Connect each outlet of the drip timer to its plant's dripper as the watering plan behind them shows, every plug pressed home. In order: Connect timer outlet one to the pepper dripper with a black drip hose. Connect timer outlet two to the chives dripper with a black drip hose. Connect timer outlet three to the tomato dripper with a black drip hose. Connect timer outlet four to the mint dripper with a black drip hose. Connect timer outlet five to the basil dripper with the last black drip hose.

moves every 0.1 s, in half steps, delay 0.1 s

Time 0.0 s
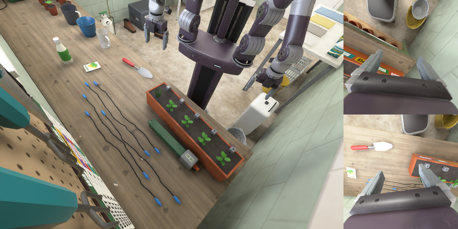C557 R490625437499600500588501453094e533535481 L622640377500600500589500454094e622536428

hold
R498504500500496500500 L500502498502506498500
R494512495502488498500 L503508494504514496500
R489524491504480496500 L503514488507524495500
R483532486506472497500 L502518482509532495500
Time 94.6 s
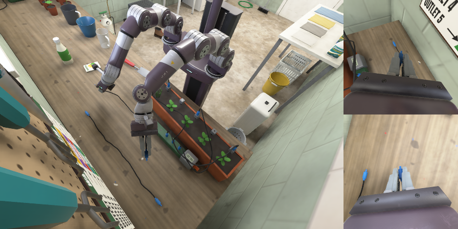C557 R415685404457589518540501591013e473589437 L492643297510570430401499485012e534578383

R563486496483522468500 L537444534510500501500
R561484490483522470500 L539452538510500501500
R560482483483522470500 L540460540510500501500
R558478477481524470500 L542470544508498499500
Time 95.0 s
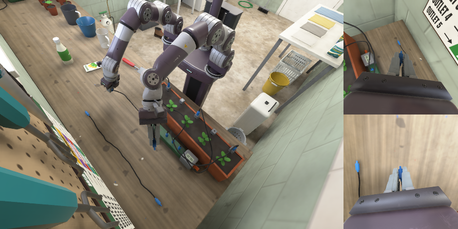C557 R428683403479597513555501584013e474584440 L499632304509575434401499486012e542567389

R557476471481524472500 L544476546510498499500
R558472463478524474500 L545484552510496501500
R558468455478524474500 L549490555512496501500
R557464445476526476500 L551500561514494501500
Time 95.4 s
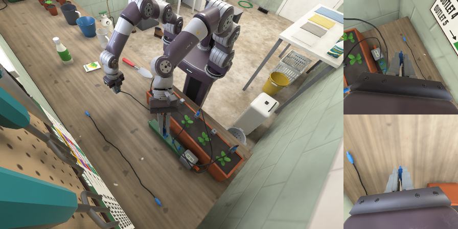C557 R439678396499600500569501573013e475580441 L509628314509579439401499484012e550559396

R558462437476526478500 L552506567516490501500
R559458427476524480500 L555516573518486504500
R562456419474524479500 L557524582522482504500
R562456413474520481500 L554530585526478506500
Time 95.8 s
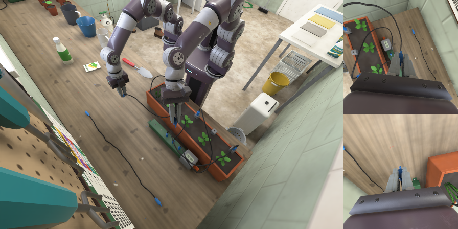C557 R451670382512598483581500559013e479577441 L520630328512585448403499477012e558554404

R560458413475518484500 L550532585529476509500
R554464419479512486500 L545534579529474509500
R549472426481508488500 L536532572529472511500
R544480436483504490500 L528530565529472513500
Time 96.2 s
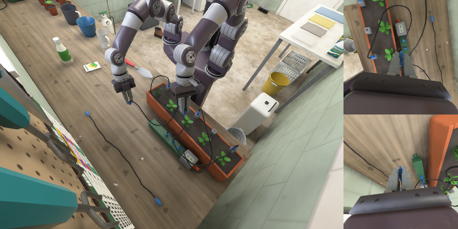C557 R463663364519592467587500549013e483579437 L529637344513594467408499460012e563551408

R541484444487502493500 L523526558529472513500
R541488450488500495500 L517522554527472515500
R538494455488498495500 L513520549525472516500
R536498461490496495500 L512518545524472518500
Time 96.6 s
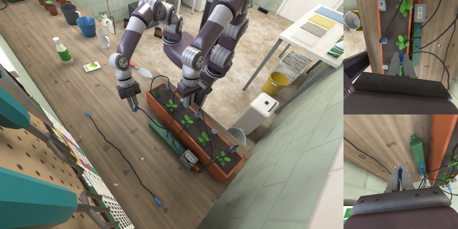C557 R471660352523588458588500548013e486582433 L534643356508599488418499442012e566550409

R533500465492494495500 L508516543524472518500
R533502467492492495500 L504512541522472520500
R531506471492492497500 L503510536520474520500
R530510477492492497500 L501508532520474522500
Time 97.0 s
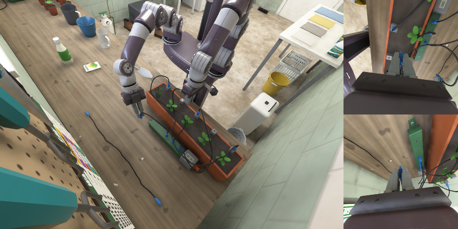C557 R478661344528585456585499552013e488587429 L535646364494600505432499427012e570550410

R530512479494490497500 L497508530520474524500
R530516483496490496500 L495506528518474524500e510496497
R530516485494490495500 L494504524516474524500
R529520489494488497500 L494504522514472525500
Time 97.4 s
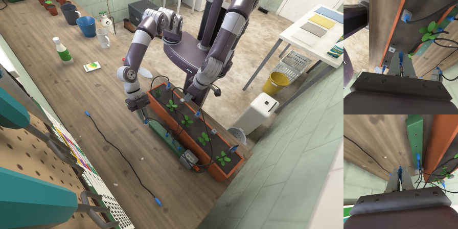C557 R484664339533583455581499558013e489592426 L534648369476596515447500415012e572550409

R527526490496488498500 L494506522514472525500
R527530492496488498500 L492504517512474527500
R526534496496486498500 L491508515510476527500
R522538500496488498500 L491514511506480521500
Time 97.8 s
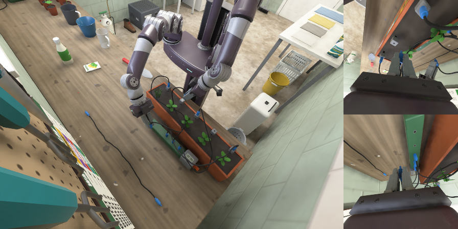C557 R490671337538581456576500566013e490599423 L533649373454587517465500406012e575551409

R514536501498492498500 L493516507505484514500
R508524501498496500500 L495512506503492508500
R504510502 L498504504502496504500
L500500504
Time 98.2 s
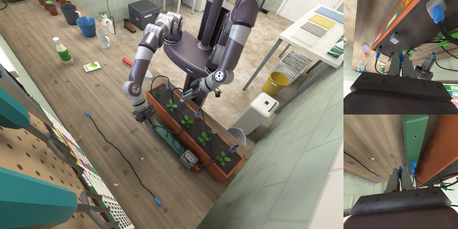C557 R493677336541580457572500570013e490603422 L531653374445582515475500403012e575552408

hold
hold
hold
hold
hold
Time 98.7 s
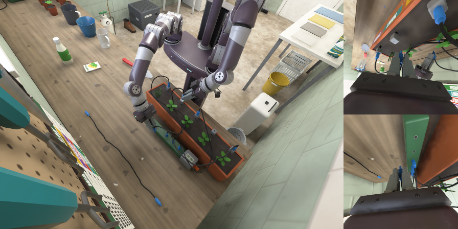C557 R493677337541581457572500569013e490603422 L531653374445582515475501403012e575552408

R500498504
R498498504 L500500504
hold
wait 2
R515508515 L503504514
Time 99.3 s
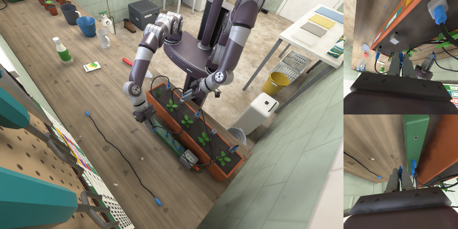C557 R493677337541581457572500569013e490603422 L531653374445582515475501403012e575552407

R529518531e506486503 L506510527e500494500
R537520538e515472509 L507514531e498494498
R533520537e516474505 L505516529e499498492
R525524528e510488501 L504516518e497502490
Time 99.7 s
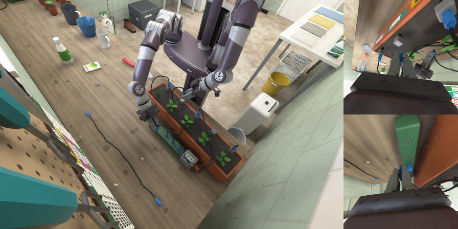C557 R499681342541580457572500569013e493597423 L532656378445582515475500403012e575552407

R516526520e504504500 L503516510e497506490
R507516511e502506500 L501510506e497506494
Re500502500 L500502504e498502498
L500498504e498500498
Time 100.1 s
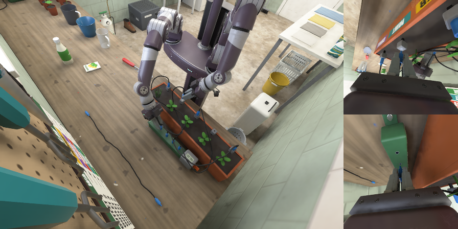C557 R502686345541581457572500570013e494598423 L533659380445582515475501403012e575552406

Le498502498
hold
hold
R502500502 L500500502
R504504502 L500504502
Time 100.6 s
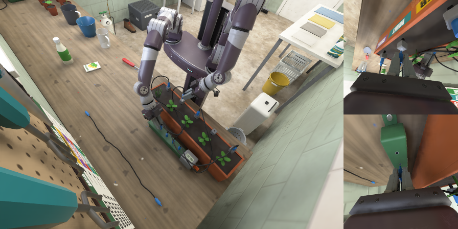C557 R502686345541581457572500570013e494598423 L533659380445582515475501403012e575552406

R502504504 L500506502
R500504504 L500506504
R500508502 L500508504
R502510502 L500510504
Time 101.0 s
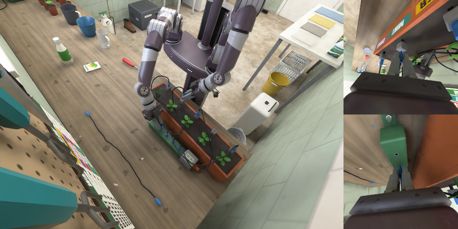C557 R502687345541581457572500570013e494599423 L533660380445582515475501403012e574553404

hold
R502504502
L500502504500500500500
hold
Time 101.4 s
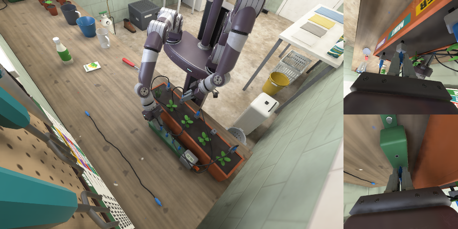C557 R502688345541580457572500569013e494599423 L533661380444582514475500403012e574554404

hold
R502508502 L500510504
R502516502 L500516504
R502522502 L500520504
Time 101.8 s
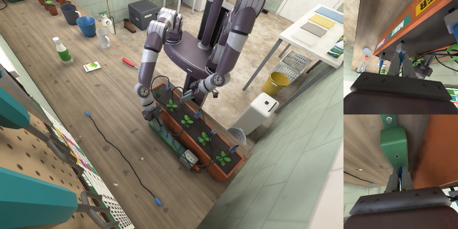C557 R502689345541580457572500569013e494600423 L533662380444582514475500403012e574554403

R502526500 L498522504
hold
R502520500
hold
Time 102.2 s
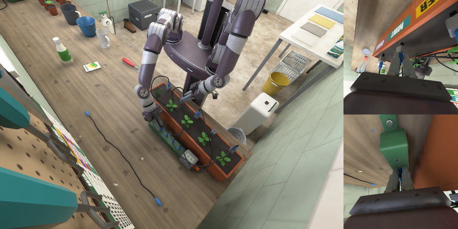C557 R502691345541580456572501570013e494602422 L533663380443581514475499403012e574555402

hold
hold
R502508502 L500508504
R502502502 L500504504
R502498502 L500500504
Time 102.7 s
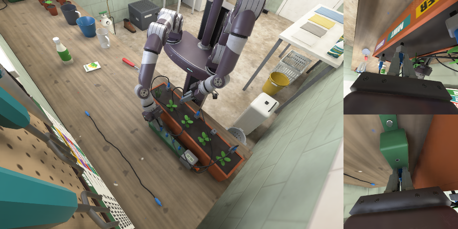C557 R502691345541580457572501570013e494601423 L533663380443581514475500403012e574555402

R502496502 L500496504
R502494502
hold
hold
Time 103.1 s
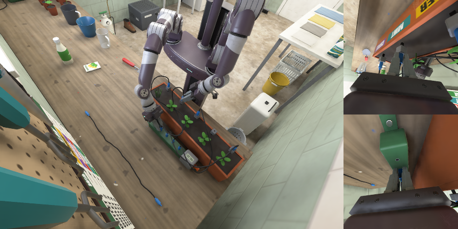C557 R502690345541581458572500569013e494601423 L533663380445582515475500403012e574555403

R502494502498500498521 L500496504500500500521
R502496502
L502498502
R500500504500500500500
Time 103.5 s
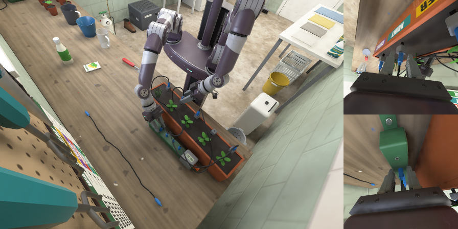C557 R502690345541580457572500569034e494601423 L533663380445582515475500403033e574555403

hold
hold
hold
R482486518502498502500 L514488499498502500500
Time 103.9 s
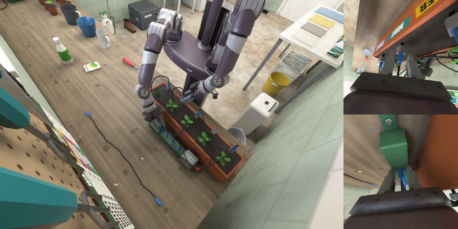C557 R502690345541580457572500569034e494601423 L533663380445582515475500403033e574555403

R460474536504496504500 L529474495498506496500
R438472557509492509500 L537464491497512490500
R423478569515488515500 L537462491496518484500
R417486571518486520500 L533466489492522479500
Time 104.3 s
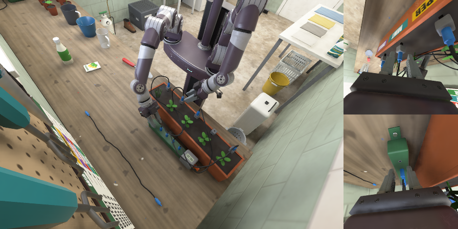C557 R493686353539584463569500572034e489593427 L539657378449585516469500405033e576551407

R417492567520484522500 L525470486490526477500
R422498559520484524500 L517472486488528475500
R431502556518484524500 L511474485488528475500
R437502550518484522500 L507476485486528477500
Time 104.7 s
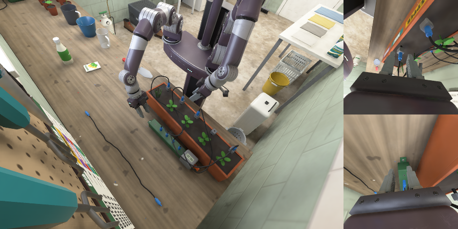C557 R476685366529593478561500580034e484590430 L543651375467593517452499412033e576548411

R442502545516484522500 L503476484486528479500
R446504541514484521500 L499476484484528478500
R448504537512484521497 L496476484482528478500
R453502534512486521497 L494478483482526480500
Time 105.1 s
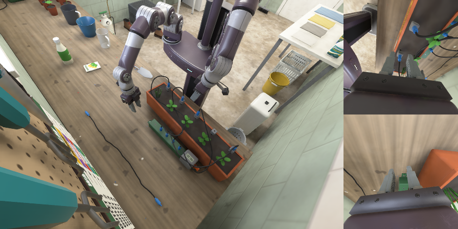C557 R464685375516598490551500586032e482590432 L544646371486598512435500424033e574547414

R457502530510486521497 L490478481482526482503
R460502524510484519500 L486478481481528484500
R462502523510484519496 L482476478479528484500
R462500519508486519500 L480478476479528486500
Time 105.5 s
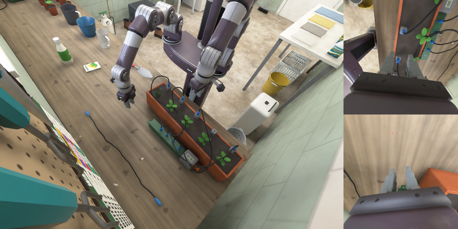C557 R455686380503600499541500591023e481590432 L541642366500600499421500439036e572546415

R464498515506484519496 L476476476479526486500
R467498511506484519500 L472476475477526488500
R469498509506484519495 L466474473475528490503
R470498503504482518500 L461474470475528490500
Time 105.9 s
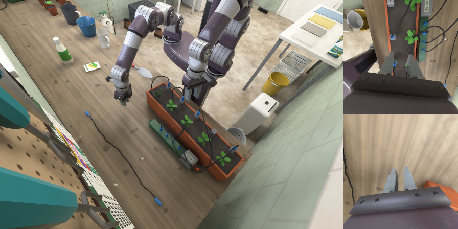C557 R447686383490599503531500595014e481590432 L536637360509598482410500456037e570546416

R470498499504482518496 L457474468475528492500
R469498493504482518500 L449474465474528494500
R467496489502480520500 L443474463474526494500
R463496483502476522500 L433474460474526496500
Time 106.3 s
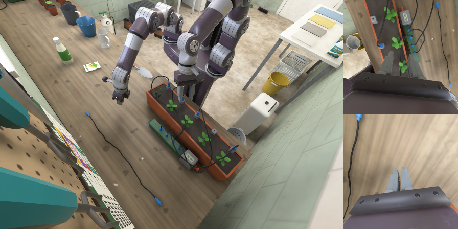C557 R441686382477597504517500598011e482592430 L526632353509592463403500475039e565547414

R460496476502474522496 L424476457474528498503
R456498472502474524500 L414480456476526498500
R453500465500472526495 L408484455476524500500
R449502461496472526500 L404488457478522500500
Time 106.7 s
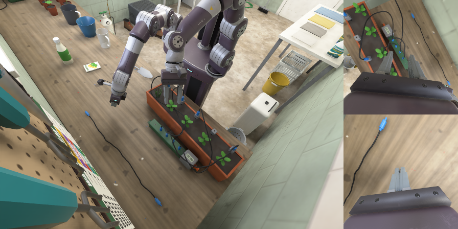C557 R432686376461592500498499600000e482596428 L509627343504584446400501494042e556550410

R449502461496472526500 L403494459480520502500
R445504461495472528500 L401502461482518502500
R444506459493472528500 L399510462484518502500
R445508461492474525500 L397516464486518503500
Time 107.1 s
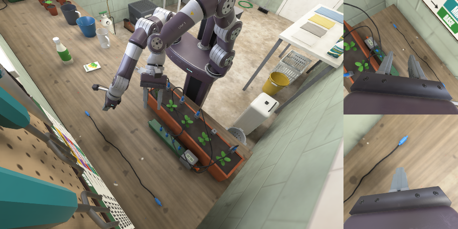C557 R421687368446583488478499598000e480604427 L488627334495576436400501508042e543558404

R445508465490476525500 L399524466486516505500
R449510467490478523500 L400532471486514505500
R452510471490478521500 L402536475486514505500
R460512476490482517500e482542502 L404542477486514505500
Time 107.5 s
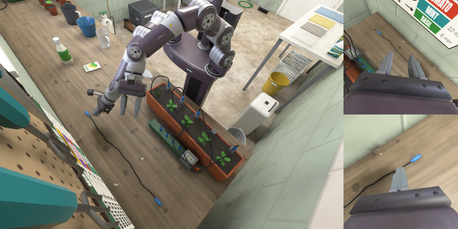C557 R409689360436573474462500592000e476613427 L466633327487570430402501519042e528571399

R466512481491486515500e484538502 L405550481486516505500
R473512485493488513500 L407554483486516505500
R481512490495492510500 L413556486487516507500
R488506495495496506500 L428548491487514507500
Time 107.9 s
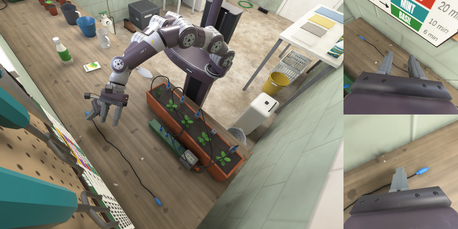C557 R402693356433565464452500588000e474620427 L445643322478563425404501529042e516589396

R496504500 L448540495489512505500
R500502502498498502500 L472522497
L490510499
L500500500498502502500
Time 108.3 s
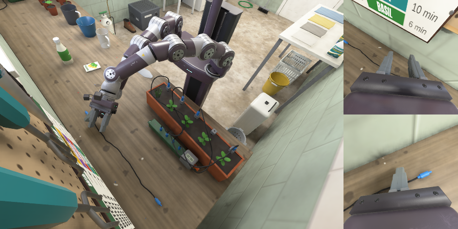C557 R401694355432563462451500587000e473622428 L435650321472558424406500535042e512599395

hold
L504498500
L504500500
hold
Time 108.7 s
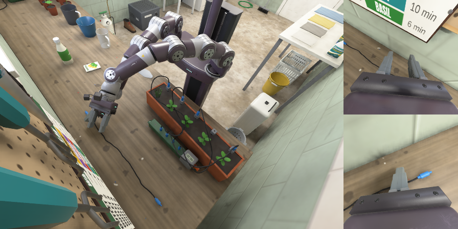C557 R401694355432563462451500587000e473622428 L435651321471557423407500536042e512599395

hold
R506498505 L506498501
hold
L506498501
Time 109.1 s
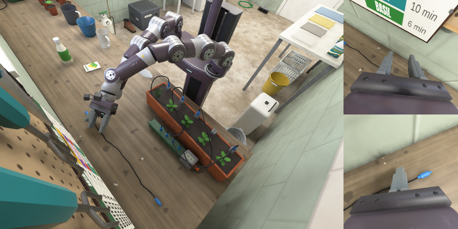C557 R401694355432563462451500587000e473622428 L435651321471557423407500536042e512599395

R504496502
hold
hold
R502510502
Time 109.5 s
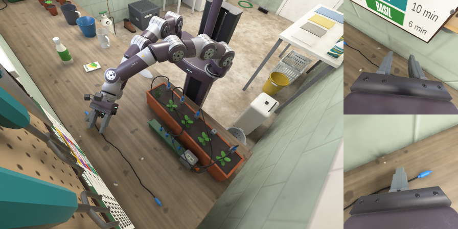C557 R401694355432563462451500587000e473622428 L436651321471557423407500536042e512599395

R502524504
R503530506
R507526509
R518516522
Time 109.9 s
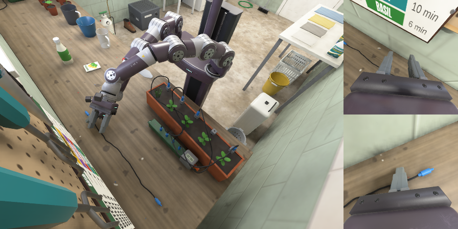C557 R402700356432563462451500587000e473627428 L435651321471557423407500536042e512599395

R529502537
R540502550
R545502556
R545502558
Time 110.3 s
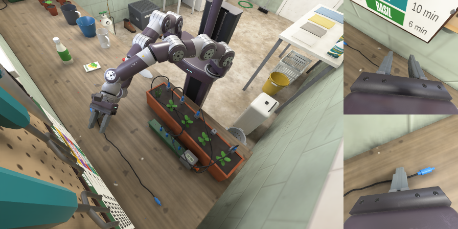C557 R409700364433563461451501587000e477619432 L436651321471557423407500535042e512599394

R545502560e527480535
R543500558e527486539
R539494554502502500511e523480532 Le498506498
R515466534500504502500e511464515 Le498508498
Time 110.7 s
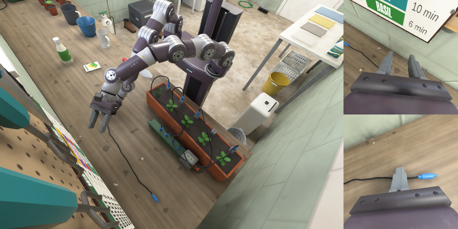C557 R418700376433563462451500587011e483614440 L436651321471557423407500535042e512599394

R489440509500510502507e498454498 Le498510498
R476452500500522502500
R476478502500532504508
R477494506500538504500
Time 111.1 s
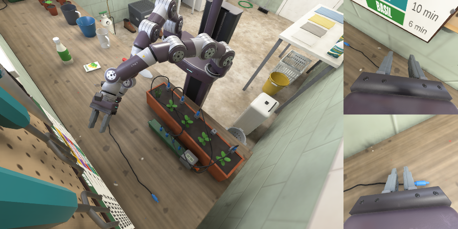C557 R414692377427561471463500593026e483609438 L436651321471557423407500536042e513600395

R479496508500540504507
R481496508499540506500
R483496508499538506505
R487498509500530504500
